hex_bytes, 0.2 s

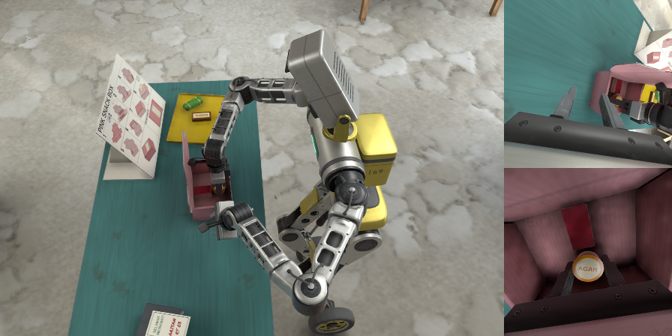R -134 1388 1021, 0 100 0, -12 0 99, 49. L -129 1273 792, -40 83 39, -11 -46 88, 44. Base. Camera 1422, -1 78 62, 100 1 0

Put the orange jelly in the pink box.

8047FF8957FC7F58007648008008008008008009A6800800800
